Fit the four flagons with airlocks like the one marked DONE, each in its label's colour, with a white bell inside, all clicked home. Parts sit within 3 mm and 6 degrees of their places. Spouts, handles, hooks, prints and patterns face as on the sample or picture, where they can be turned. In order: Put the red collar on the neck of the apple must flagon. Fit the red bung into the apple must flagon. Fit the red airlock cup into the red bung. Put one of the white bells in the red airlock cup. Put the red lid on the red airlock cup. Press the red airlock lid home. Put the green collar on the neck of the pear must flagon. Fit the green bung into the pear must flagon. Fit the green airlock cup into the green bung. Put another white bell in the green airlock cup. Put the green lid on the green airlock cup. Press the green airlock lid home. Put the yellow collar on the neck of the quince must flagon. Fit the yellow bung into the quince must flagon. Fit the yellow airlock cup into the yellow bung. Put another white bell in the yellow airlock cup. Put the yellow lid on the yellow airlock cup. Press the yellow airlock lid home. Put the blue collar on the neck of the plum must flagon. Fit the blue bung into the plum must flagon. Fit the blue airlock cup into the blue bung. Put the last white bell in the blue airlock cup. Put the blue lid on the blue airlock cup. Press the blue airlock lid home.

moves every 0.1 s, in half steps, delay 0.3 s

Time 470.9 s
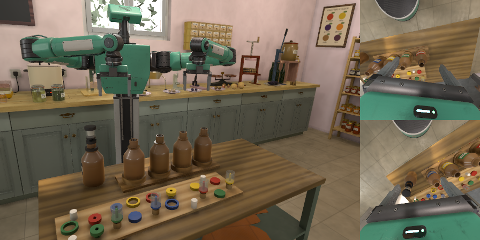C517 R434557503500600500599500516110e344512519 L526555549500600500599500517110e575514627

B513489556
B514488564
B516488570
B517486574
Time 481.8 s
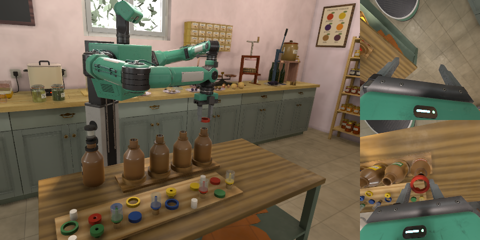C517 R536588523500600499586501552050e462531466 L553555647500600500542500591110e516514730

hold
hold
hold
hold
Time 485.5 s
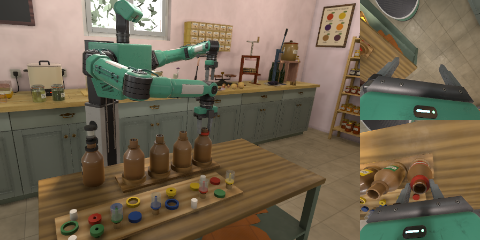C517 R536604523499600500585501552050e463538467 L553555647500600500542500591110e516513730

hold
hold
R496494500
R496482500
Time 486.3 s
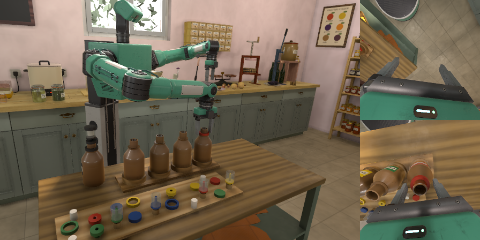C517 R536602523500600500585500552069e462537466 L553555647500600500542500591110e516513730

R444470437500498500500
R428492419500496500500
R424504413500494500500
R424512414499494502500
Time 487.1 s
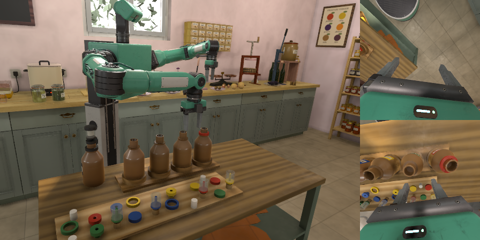C517 R516593500500600500583500556061e435533449 L553555646500600500542500591110e516513730

R425522415500494500500
R427524416499494502500
R427526416499494502500
R429526417500492500500
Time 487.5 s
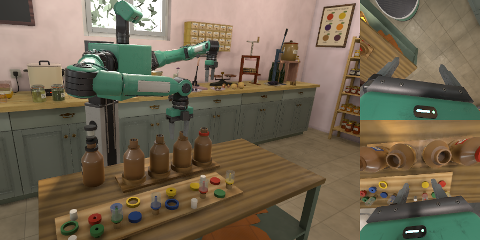C517 R501597482500600500581500559061e413533444 L553555646500600500542500591110e516514730

R429526417500492500500
R427526416500494500500e425492504
R428528419500494500500
R428528419498494499500
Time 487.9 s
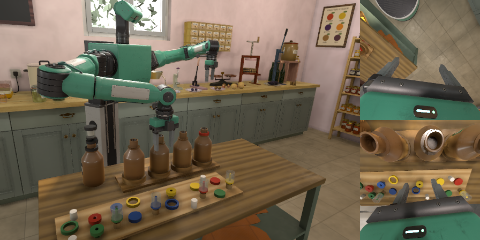C517 R485603464500600500577500564061e394533443 L553555646500600500542500591110e516514730

R429530417498494499500
R429530417500494500500
R430532420500494500500
R430532420497494501500
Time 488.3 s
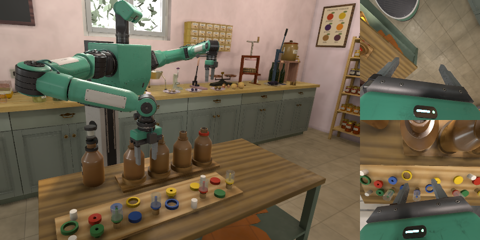C517 R470609446500600500574500567061e378532445 L553555646500600500542500591110e516514730

R430534420497494501500
R432536421500496500500
R433540423500496500500
R438540430
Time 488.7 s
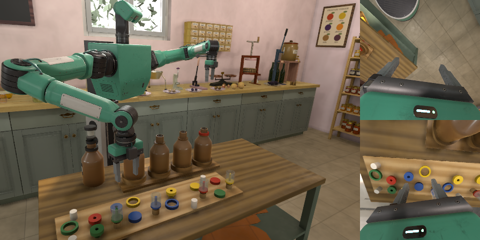C517 R455617429499600499571501570061e368531447 L553555646500600500542500591110e516514730

R446540441
R463536458
R476530475
R489520490
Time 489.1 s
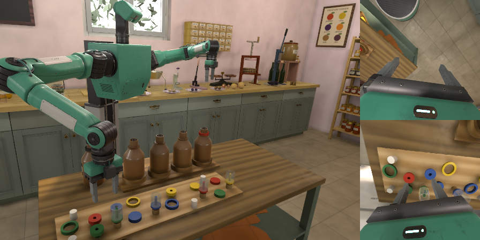C517 R441625413499600500569501572061e365531448 L553555646500600500542500591110e517514730

R496512498
hold
hold
R499498502
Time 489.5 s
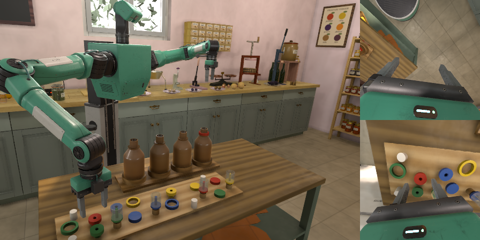C517 R437631408499600499569501572061e366532448 L553555646500600500542500591110e517514730

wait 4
R502498505
hold
hold
hold
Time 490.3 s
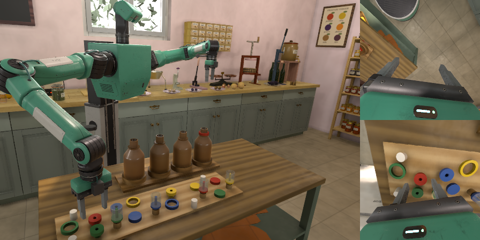C517 R437632408499600499569501572061e366532448 L553555646500600500542500591110e517514730

R498512504
R498528504
R498534504
R499530502
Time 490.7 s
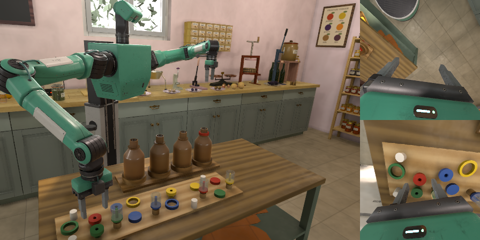C517 R437633408499600499569501572061e366532448 L553555646500600500542500591110e517514730

R497520501
R499508502
R499502502
hold
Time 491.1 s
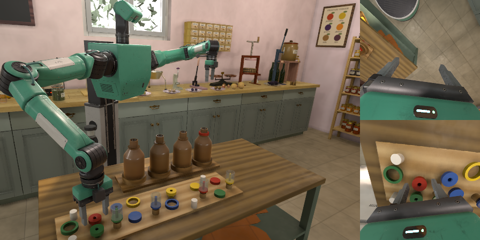C517 R437640409499600499569501572061e369534447 L553555646500600500542500591110e517514730

hold
R499496502500500500460
R499496502500500500460
R497498501500500500460
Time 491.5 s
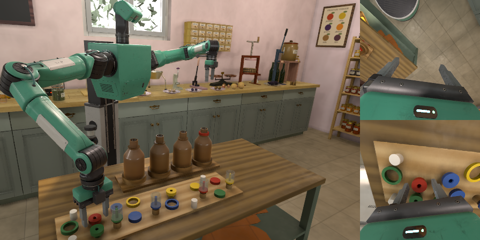C517 R437640409499600499569501572061e369534447 L553555646500600500542500591110e517514730

R497498501500500500462
hold
R500496500
R499492502
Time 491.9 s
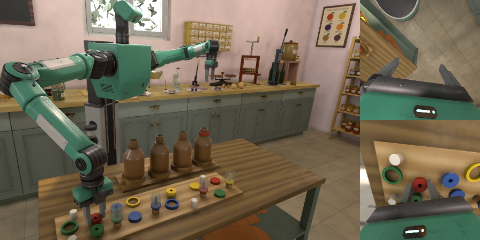C517 R437640409499600499569501572038e369534447 L553555646500600500542500591110e517514730

R501472503
R505450509
R520430527
R537422547500502500500
R554426564500504500500
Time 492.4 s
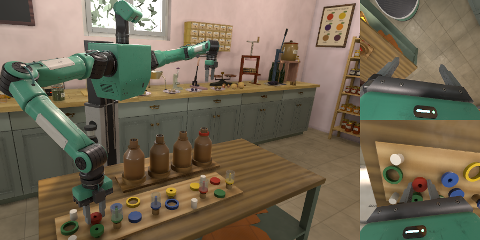C517 R437636409499600499569501572038e367533447 L553555646500600500542500591110e517514730

R562436574500504500500
R566444580500504500500
R565450582500506500500e534498490 Le501500498
R568454584501506498500
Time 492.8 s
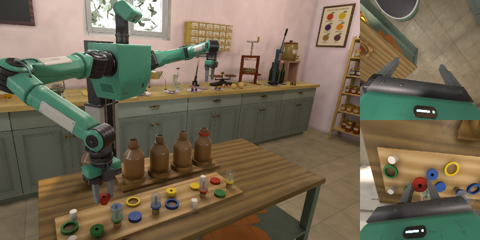C517 R446622419499600499571501571038e366531448 L553555646500600500542500591110e517514730

R569456582501506498500
R568460584502506501500
R570460585500506500500
R570462585500506500500
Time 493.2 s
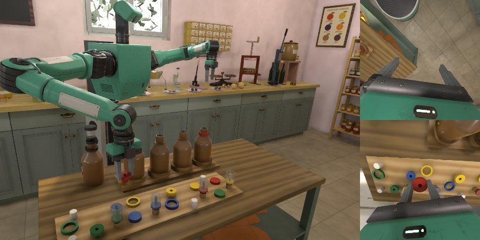C517 R461611436500600499574501568038e373531446 L553555646500600500542500591110e517514730

R570464585500506500500e579502489
R570466585501506498500e586498492
R569466587501508498500e588498496
R569466587500508500500e598498500
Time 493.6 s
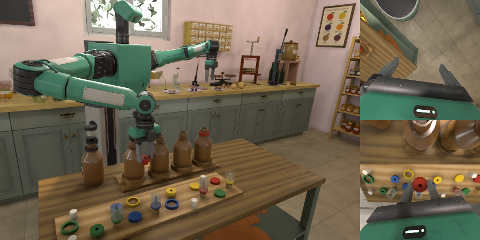C517 R477604454499600499577501564038e388532443 L553555646500600500542500591110e517514730

R572468586500506500500
R572470586500506500500
R570470585501506498500
R570472585501506498500
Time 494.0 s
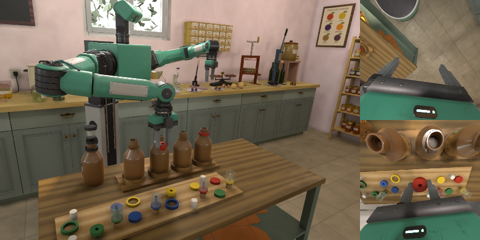C517 R492597472499600499580501560038e407531443 L553555646500600500542500591110e516514730

R572474586501506498500e606492529
R571476587500506500500
R571476587500506500500
R572478586
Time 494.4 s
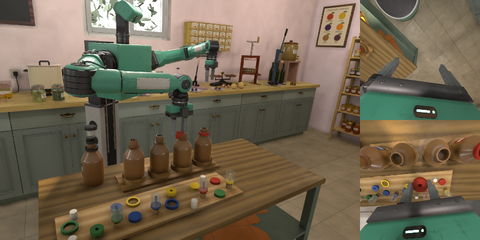C517 R508591490500600499583501556038e429531447 L553555646500600500542500591110e516514730

R572480586501504498500
R567488581
R558494572
R542506551
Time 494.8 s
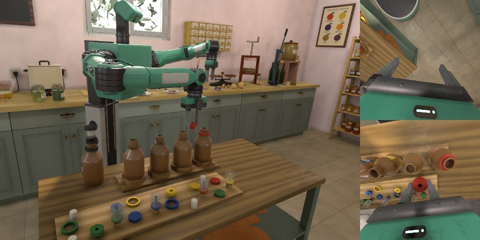C517 R524587508499600499585501553038e450529457 L553555647500600500542500591110e516514730

R526514533
R511516514
R501510503
R496504498
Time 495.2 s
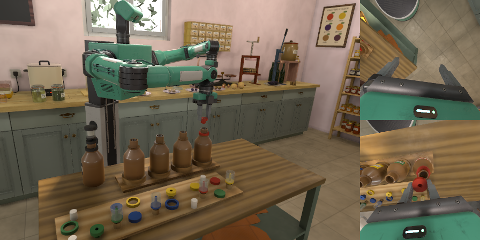C517 R535587522500600499585501552038e462530466 L553555647500600500542500591110e516514730

R496500498
hold
hold
hold
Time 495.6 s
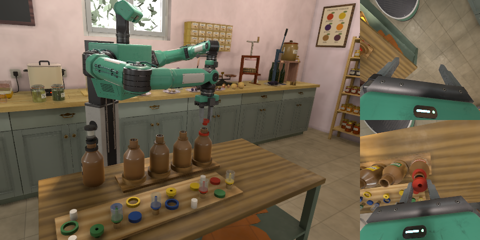C517 R536589523500600499585500552038e463531466 L553555647500600500542500591110e516514730

hold
R495500496
hold
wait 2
R496506498
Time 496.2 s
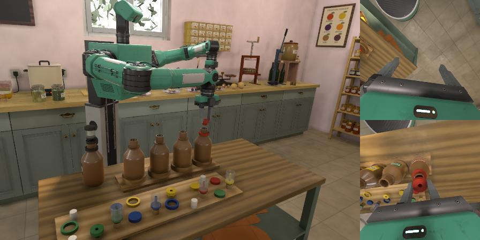C517 R536589523500600499585500552038e463531466 L553555647500600500542500591110e516514730

R496514498e505504504
R496518498e505506504
R498518499500500500500e505508504
R496518498e505512504
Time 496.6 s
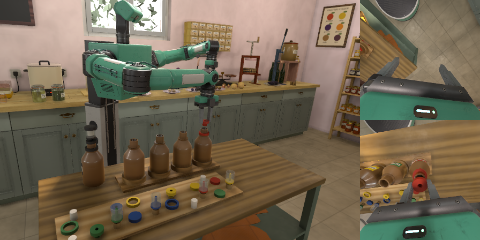C517 R536591523500600499585501552038e463532466 L553555647500600500542500591110e516513730

R496514498e505510504
R496514498e505508504
R498514499e505508504
R498510499e505508504
